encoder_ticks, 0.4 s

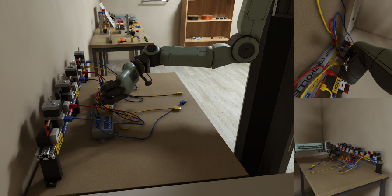R joints 34 0 90 66 -54 -152, 629 -173 77, 85 -34 -39, 36 93 -3, 7, tips 22 38 128, 23 77 130, 8 52 89, -13 48 80. Torso joints 716. Base. Camera 834 571 434, -42 -80 -43, -88 47 -1
2431,2048,3075,2795,1434,318,7,22,38,128,23,77,130,8,52,89,-13,48,80,716,0,0,2048

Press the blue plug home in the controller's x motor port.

2417,2001,3166,2761,1428,374,6,22,38,128,23,74,131,7,52,89,-13,48,80,717,0,0,2048
